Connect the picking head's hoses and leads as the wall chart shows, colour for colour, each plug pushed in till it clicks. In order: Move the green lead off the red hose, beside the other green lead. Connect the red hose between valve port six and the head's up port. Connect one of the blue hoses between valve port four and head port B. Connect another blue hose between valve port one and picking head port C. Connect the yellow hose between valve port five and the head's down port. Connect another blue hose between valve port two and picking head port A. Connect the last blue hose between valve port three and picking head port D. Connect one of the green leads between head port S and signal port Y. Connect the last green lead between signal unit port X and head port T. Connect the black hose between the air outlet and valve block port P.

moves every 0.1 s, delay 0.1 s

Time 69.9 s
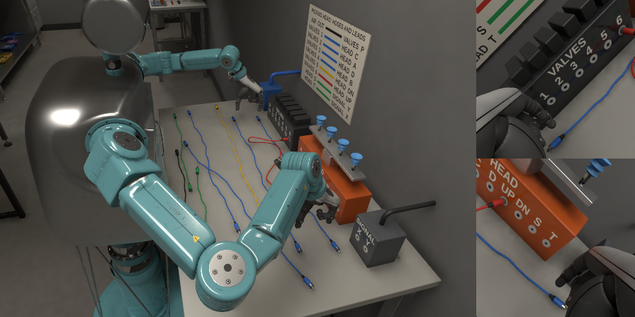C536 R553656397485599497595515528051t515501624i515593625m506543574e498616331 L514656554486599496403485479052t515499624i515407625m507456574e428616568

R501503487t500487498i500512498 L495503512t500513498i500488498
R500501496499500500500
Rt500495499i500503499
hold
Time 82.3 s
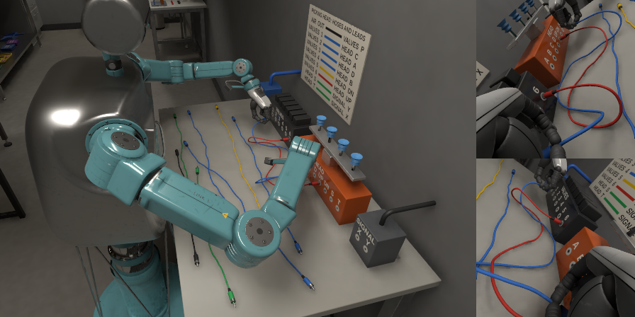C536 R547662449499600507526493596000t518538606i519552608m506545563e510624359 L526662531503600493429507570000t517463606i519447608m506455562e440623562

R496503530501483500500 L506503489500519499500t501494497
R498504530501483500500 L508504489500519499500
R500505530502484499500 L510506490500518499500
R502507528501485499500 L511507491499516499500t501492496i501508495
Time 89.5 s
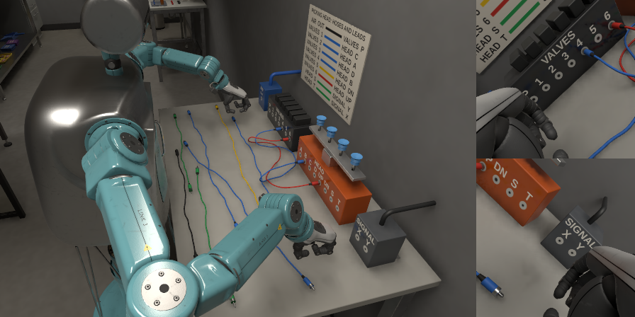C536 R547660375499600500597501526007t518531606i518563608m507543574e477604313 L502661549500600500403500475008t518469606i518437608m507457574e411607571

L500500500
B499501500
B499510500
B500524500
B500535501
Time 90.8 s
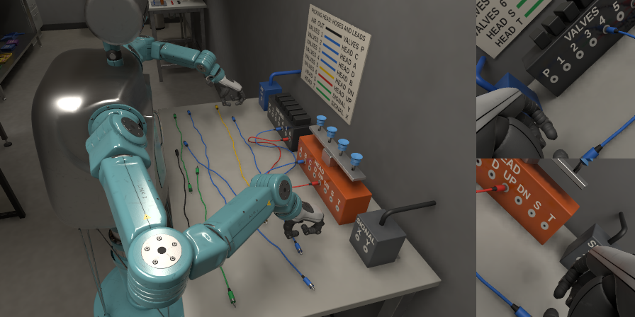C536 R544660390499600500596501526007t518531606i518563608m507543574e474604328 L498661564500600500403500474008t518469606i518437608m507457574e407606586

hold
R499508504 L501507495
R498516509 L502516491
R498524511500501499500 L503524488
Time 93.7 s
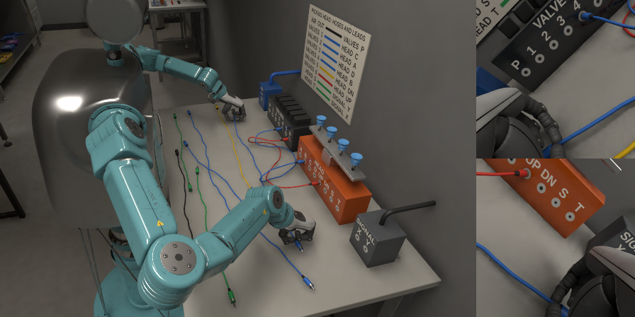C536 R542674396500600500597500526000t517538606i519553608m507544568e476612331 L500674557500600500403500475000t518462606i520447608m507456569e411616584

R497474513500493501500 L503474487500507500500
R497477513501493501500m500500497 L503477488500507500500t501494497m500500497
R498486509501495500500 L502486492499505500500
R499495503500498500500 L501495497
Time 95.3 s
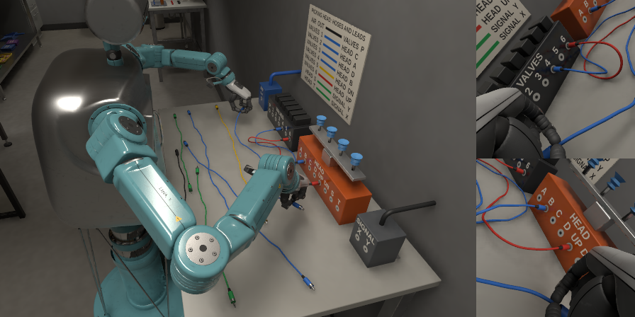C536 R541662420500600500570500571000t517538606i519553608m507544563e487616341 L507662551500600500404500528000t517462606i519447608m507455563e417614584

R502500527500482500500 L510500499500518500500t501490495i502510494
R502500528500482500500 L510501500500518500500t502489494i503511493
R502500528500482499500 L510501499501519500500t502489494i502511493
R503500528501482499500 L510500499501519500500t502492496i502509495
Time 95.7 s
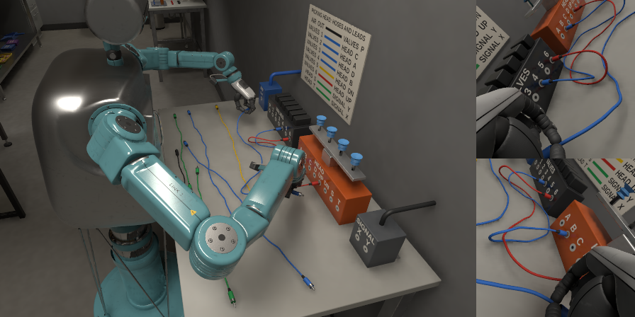C536 R542662432499600501549500587000t517538606i519553608m507544563e495619349 L511662551501600499415501552000t517462606i519447608m507455563e422617583

R504501528501482500500t501507496i501493496 L511501499500518500500t501495498i501506497m500500502
R504502528500482500500t501507497 L512502500500518500500t501497499i501504498m500500504
R504502529500482500500t501508496 L512502500500519500500
R505503529500482500500t501509495i502491495 L513503500501519500500t501496498i501505497m500501504
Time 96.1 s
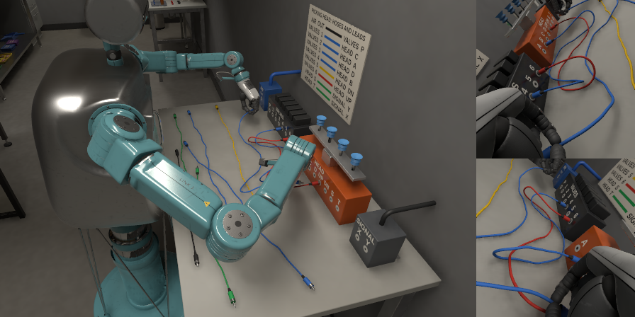C536 R543662444500600501524499597000t517538606i519553608m507544563e501621360 L516662550501600500432501573000t517462606i519447609m507456565e431620580

R507503529500482499500t501510494i502490494 L514504500501518500500
R509505528500483499500t502512494i503489493 L516506500500517500500t501494497i501506496
R511507525500485499500t502513493i502488492 L517508501500515500500
R511509519500489500500t502511494i502489493 L516509502500511500500t501493497i501507496
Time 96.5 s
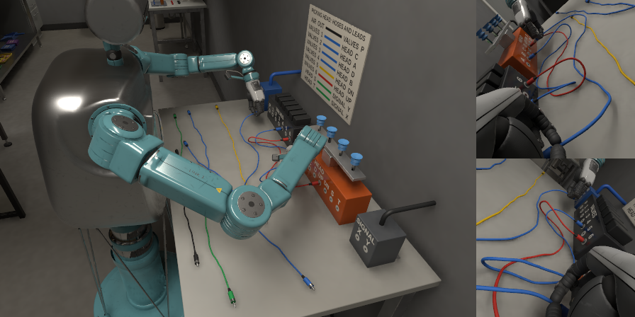C536 R546664456500600501498499600000t517538606i519553608m507544563e507622375 L522664551500600500453501588000t517462607i519447609m507457568e443621574

R510508512500494500500t502509496i502491495 L513509502501506500500t501493496m500499499
R506505506t501506497i501494496m500500502 L508505501t501492496i502508495
Rt500503499i500496498m500500503 L503501500501501499500m500499498
Rm500499504 L500500500m500500498
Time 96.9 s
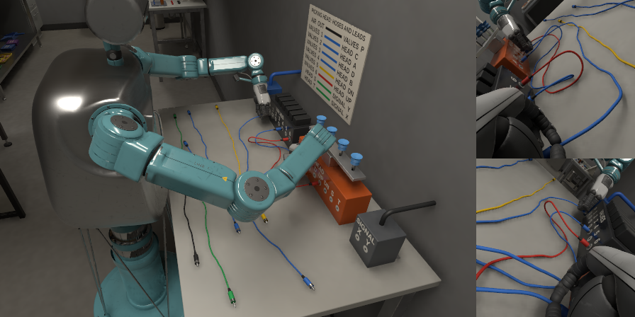C536 R550667462499600501487499599000t517538606i519553608m507544563e509622385 L527667551500600500463500593000t517462606i519447609m507456568e452621569

Lt501494497i500507496m500500497
Rt501504498 Lm500500497
hold
Lm500499498
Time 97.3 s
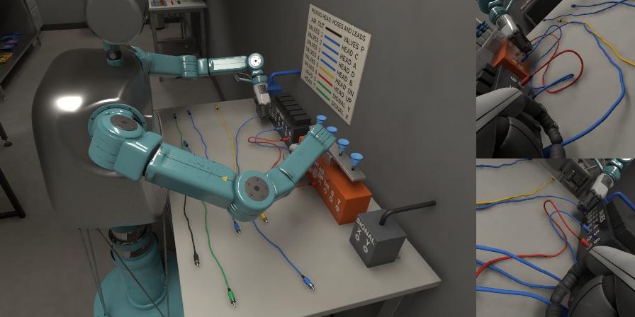C536 R550667462500600501487499599000t517538606i519553608m507543567e509622385 L527667551501600500464500593000t517462606i520447609m507456565e451621569

hold
L500500500500499501500
R501500500 L501500500499497502500
R501500500500501500500 L502499500499495502500
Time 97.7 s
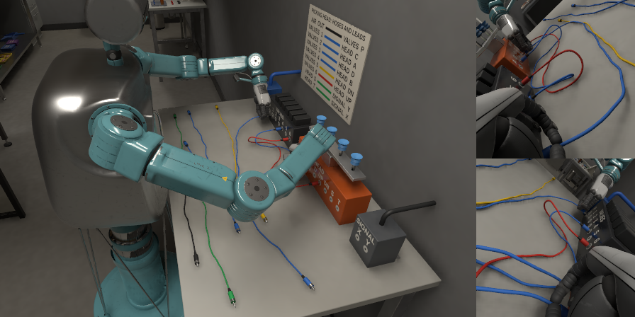C536 R550667462500600501488499599000t517538606i519553608m507543567e509622385 L527667551501600500463500593000t517462606i520447609m507455563e451621569

R501500500500502500500 L502499501499494503500
R502500500500502499500 L502499501499494503500
R503500501 L504500501
R504500501 L505500501
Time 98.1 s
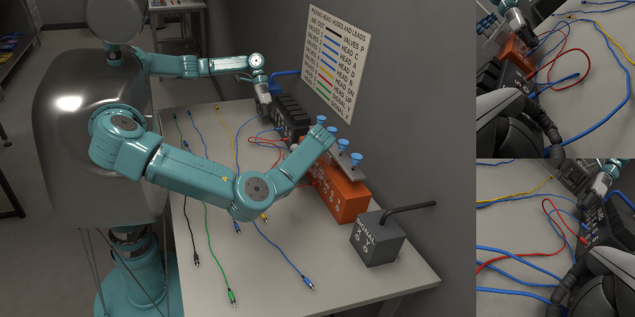C536 R551667462500600501489499599000t517538606i519553608m507543567e509622385 L528667551497600498456500590000t517462606i520447609m507455563e452621569

R504500502 L504500501
R504500501 L504500501
R504500501 L504500501
R504500501 L504500501
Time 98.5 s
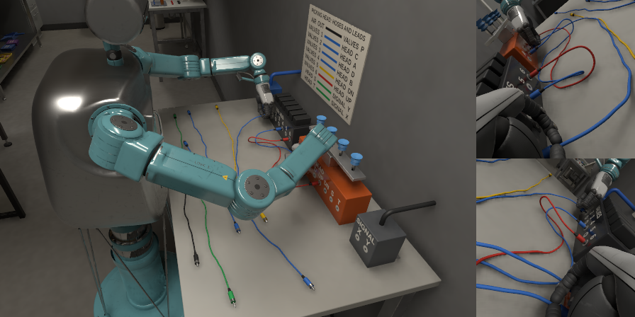C536 R552667463500600501490499599000t517538606i519553608m507543567e510622386 L530667552496600498455500589000t517462606i520447609m507455563e454620567

hold
L502500500t502492496i501508495
L502500500500499500500t502491495i501509494
Rm500500501 Lt502489494i501510493
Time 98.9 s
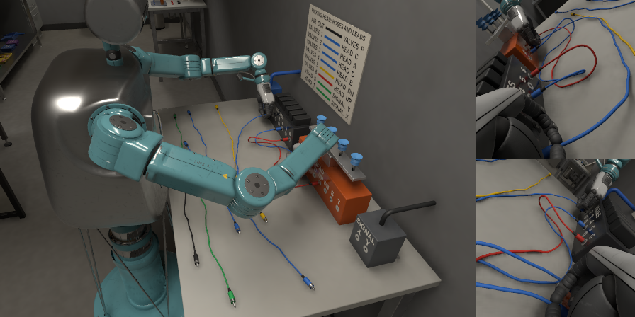C536 R553667463500600501490499599000t517538606i519553608m507543567e510622387 L530667552496600498455500589000t517462606i521448609m507455563e455620567

L501500500t501488493i500511492
R503500500m500500502 L503500501t502486492i502513490
R506500501 L505500502
R508500501 L508499502i503513491
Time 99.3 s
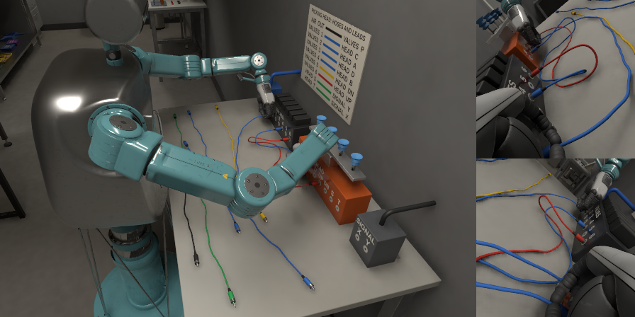C536 R553667463500600501490499599000t517538606i519553608m507543568e510622388 L530667552496600498455500589000t517462606i519448609m507455563e455620567

R510500501 L509499503
R511500501 L511499503
R511500501 L511499503
R510500501 L510499503
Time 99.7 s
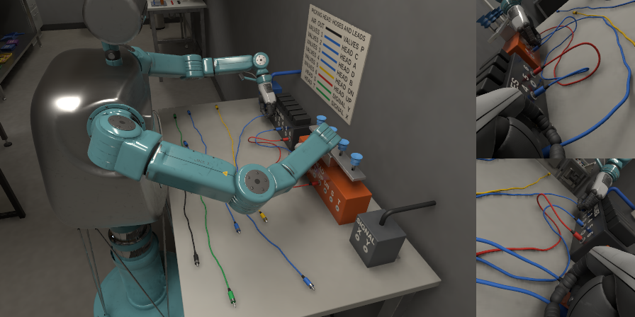C536 R555667463500600501489499599000t519538606i519554609m507543569e510621390 L532667553495600498455500589000t517462606i519447609m507455563e458619565

hold
hold
R507500500 L507499503
R503500500 L504499502
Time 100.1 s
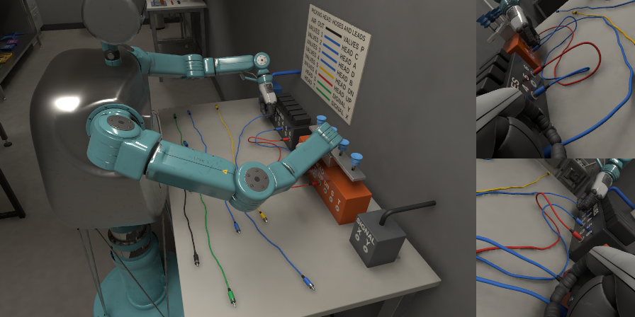C536 R555667463500600501489499599000t519538606i519554609m507543569e511621391 L532667552496600498455500589000t518462606i519447609m507455563e459619564

R499500500 L500500501e494498506
R499500500t500503499i501497498m499500502 L499500500t500490494i502509493m500500502
R498500499t499501499i500501498 L498500500t500496498i501502497m499501507
R495500498t500499500i500503499m500501503 L495500500t500501500i500496499m499501508
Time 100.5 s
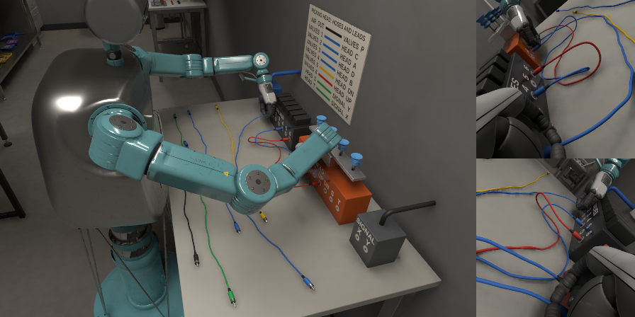C536 R555667463501600501490499599000t518538606i519554609m507543570e510621389 L532667552496600499455500589000t518462606i519447609m507455563e457619566

R490500497i500503499m500500502 L490499498
R485497497t500496500i499505499m500500502e498501485 L485497496t501505500i499494499m500500505
R483493496t500497500i499503500m500500502e498499482 L483493496t500503501i499496500m500500502
R484483494500502501500t500496500i499504500e498495481 L484484498500498500500t500505500i499496500m500500502
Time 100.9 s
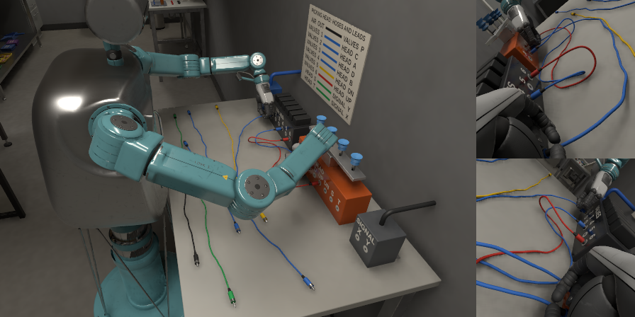C536 R551666462501600501490499599000t518536606i519557608m506543573e510622385 L529666552496600498454500589000t518463606i519443608m506456571e452620569

R486476492500505501500 L485476501500496500500m500500502
R490479487500511500500 L486479506500490500500
R492488483500516501500 L488488511500485500500i500499500
R494495480500518501500 L491494515500482500500
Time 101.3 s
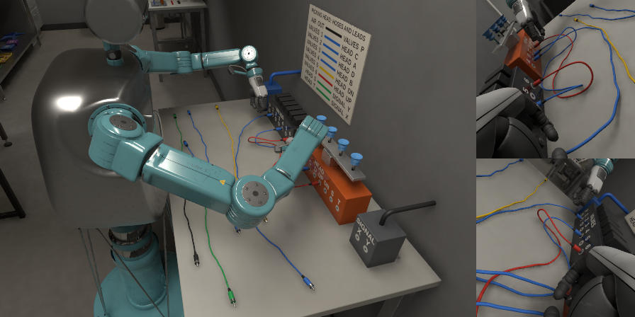C536 R546658459501600501498499600004t518533606i518561608m506544574e509619377 L522658552497600499448500585005t518467606i518439608m506456574e444618575

R494497480500518501500 L491497515500482500500
R494498481500519500500 L491498515500482500500
R494499481500519500500t500499500i500501500 L491499515500482500500i500499500
R495500481500519500500 L492500515500482500500
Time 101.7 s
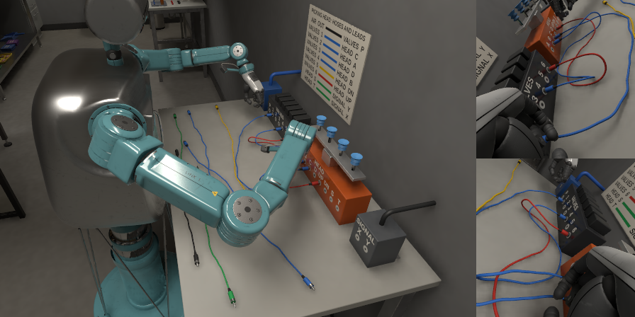C536 R543657451500600501525499597005t518533606i518561608m506544574e504619365 L518657558497600498428499569005t518468606i518438608m506456574e434617580

R495501481500519501500 L492500515500482499500t500501500
R495501481500519501500 L491501515501482499500
R495501481500518500500t500499500 L491501516501482500500
R495502480500518500500 L492501516500482500500
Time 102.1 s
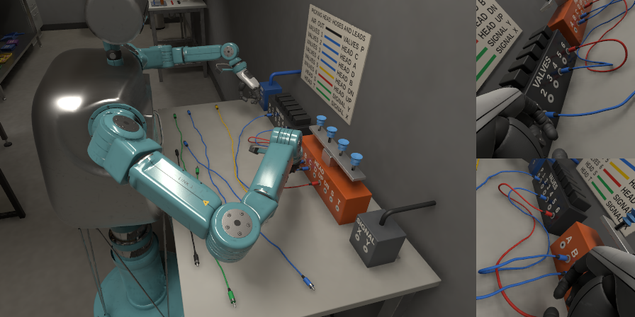C536 R541657443500600501550500586006t518532606i518562608m506544574e500619356 L515657564499600498412500548006t518468606i518438608m506456574e424614583

R496502480499519501500i500501500 L492502516500482500500
R495502479499519501500 L491502516501482499500
R495502478500519500500 L490502517501482499500t500501501i499499500
R494502477500519500500e489494484 L489502519500482500500
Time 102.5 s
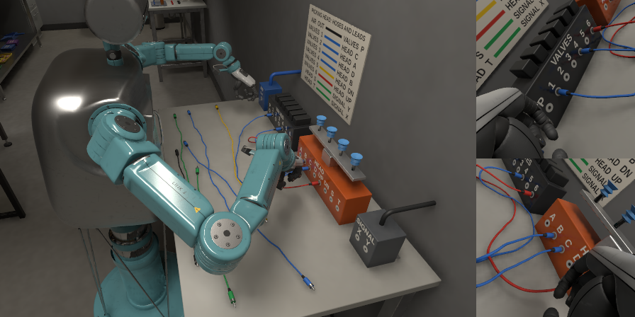C536 R539658434500600500572500570007t518531606i518563608m506544574e495619350 L511657571499600499403500523007t518468606i518438608m506456574e417611585

R494503475499519500500t500499500 L488502521500482500500t500501500
R493504472499518501500 L487504524501482500500
R492505469500517501500 L486504526501483500500
R492505469500514500500 L486505526500487500500
